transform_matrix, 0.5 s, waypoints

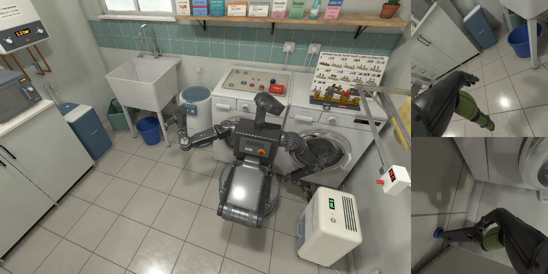R 83 -500 158, -59 -59 -55, 71 -71 1, 2, tips 16 38 124, 24 55 125, 7 55 125, -10 43 56, -22 42 50. L 76 698 618, 0 -1 -100, 24 -97 1, 96, tips 15 12 123, 21 -106 124, 4 -106 125, -13 -107 122, -28 -104 102. Base. Camera -1013 -54 1700, 67 29 -68, 34 -94 -5
right matrix: 0.395 0.706 -0.588 0.083 0.383 -0.709 -0.593 -0.500 -0.835 0.008 -0.550 0.158; gripper: 0.002; thumb: 0.016 0.038 0.124; index: 0.024 0.055 0.125; middle: 0.007 0.055 0.125; ring: -0.010 0.043 0.056; little: -0.022 0.042 0.050
left matrix: 0.971 0.241 0.003 0.076 0.241 -0.970 -0.008 0.698 0.001 0.008 -1.000 0.618; gripper: 0.096; thumb: 0.015 0.012 0.123; index: 0.021 -0.106 0.124; middle: 0.004 -0.106 0.125; ring: -0.013 -0.107 0.122; little: -0.028 -0.104 0.102
base: 0.000 0.000 0.000

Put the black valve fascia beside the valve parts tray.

right matrix: 0.394 0.706 -0.589 0.083 0.383 -0.709 -0.593 -0.500 -0.836 0.008 -0.549 0.159; gripper: 0.000; thumb: 0.016 0.061 0.114; index: 0.022 0.044 0.121; middle: 0.005 0.044 0.119; little: -0.021 0.042 0.051
left matrix: 0.971 0.241 0.003 0.076 0.241 -0.970 -0.008 0.698 0.001 0.009 -1.000 0.617
base: -0.001 0.120 0.004
